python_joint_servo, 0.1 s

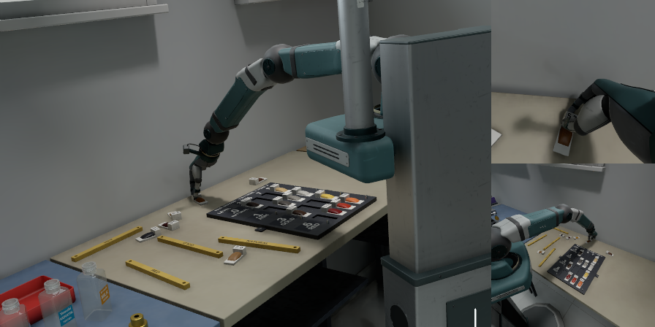R joints -23 84 46 16 29, 741 316 25, -10 28 -96, 99 -1 -10, 5, tips 15 32 124, 16 61 125, 7 44 73. Torso joints 799. Base. Camera -978 709 582, 92 -31 -26, -34 -93 -11
arm.servo_j([-0.394, 1.465, 0.805, 0.274, 0.509])
arm.gripper.move(0.005)
arm.move_thumb(0.015, 0.032, 0.124)
arm.move_index(0.016, 0.061, 0.125)
arm.move_middle(0.007, 0.044, 0.073)
torso.move(0.799)
base.move(0.000, 0.000, 0.000)

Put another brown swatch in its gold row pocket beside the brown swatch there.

arm.servo_j([-0.395, 1.470, 0.797, 0.277, 0.509])
arm.gripper.move(0.000)
arm.move_thumb(0.015, 0.040, 0.123)
arm.move_index(0.016, 0.055, 0.123)
arm.move_middle(0.007, 0.044, 0.069)
